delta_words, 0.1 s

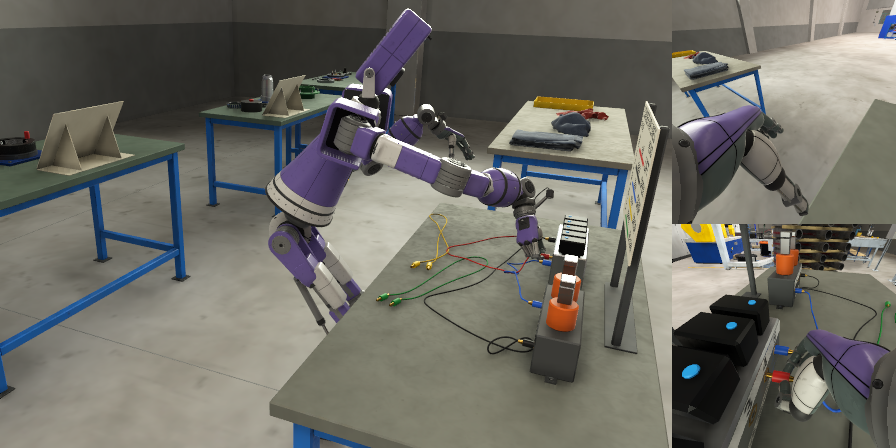R 638 700 1614, 48 87 -15, -47 11 -88, 3, tips 16 34 106, 18 58 108, 6 45 63, -10 43 55. L 511 559 2276, 30 87 -40, -80 0 -60, 96, tips 15 12 123, 21 -106 124, 4 -106 125, -13 -107 122. Base. Camera 739, 1 35 94, 100 -3 0

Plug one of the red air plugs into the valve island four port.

R right 7 near 2 cw 1 close 3t503518490i504482489m500500500r500500500 L right 1 B500500500
